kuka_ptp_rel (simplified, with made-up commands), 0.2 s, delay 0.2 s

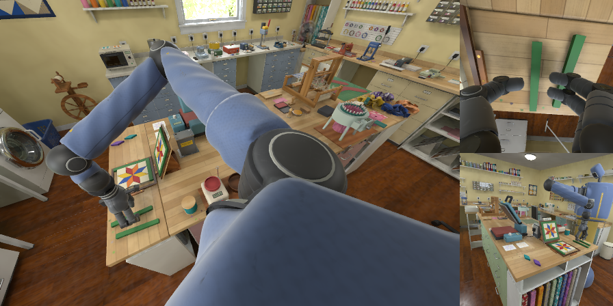R joints 96 34 -114 122 -70 -6 31, 599 -127 42, -1 0 -100, -82 57 0, 41, tips 0 -33 159, 15 31 160, -15 31 160. Torso joints 770. Base. Head -63 47. Camera 93 -77 725, 30 -61 -73, -89 -45 0

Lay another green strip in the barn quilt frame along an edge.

PTP_REL {A1 -0.12, A2 -0.16, A3 0.00, A4 -0.05, A5 0.03, A6 -0.10, A7 0.11}
GRIP(41.5)
